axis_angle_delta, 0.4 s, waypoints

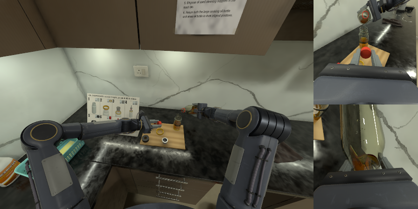R 697 -324 151, 83 23 -51, 54 -6 84, 74. L 551 -33 155, 34 -87 -35, -94 -35 -5, 31. Base. Camera 62 -3 678, 80 -3 -59, -4 -100 0

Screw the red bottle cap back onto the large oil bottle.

right position: -5.5 -0.2 0.1; rotation: 0.89 0.40 -0.24 14.2; gripper: 7.1
left position: -0.5 -5.6 5.6; rotation: 0.73 -0.43 -0.53 16.2; gripper: 2.5
base: 0.0 0.0 0.1
